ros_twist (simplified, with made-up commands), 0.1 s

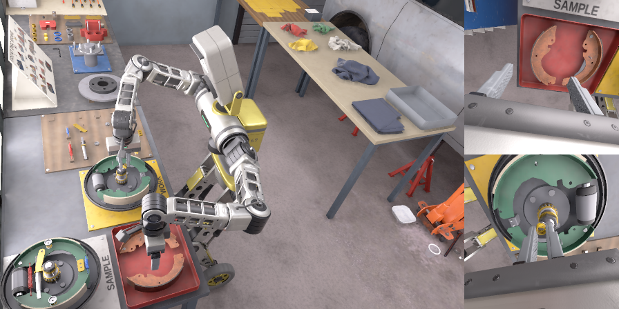R 432 47 166, -1 -1 -100, 100 2 -1, 15. L 421 453 206, 0 0 -100, -7 -100 0, 90. Base. Camera 572 998 1165, -38 -62 -68, -91 36 18

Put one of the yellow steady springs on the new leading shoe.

right_twist: {linear: {x: 0.014, y: 0.214, z: -0.065}, angular: {x: 0.00, y: 0.00, z: 0.00}}
right_gripper: {position: 0.000}
left_twist: {linear: {x: 0.000, y: 0.000, z: 0.000}, angular: {x: 0.00, y: 0.00, z: 0.00}}
left_gripper: {position: 0.090}
cmd_vel: {linear: {x: 0.000, y: 0.000}, angular: {z: 0.00}}
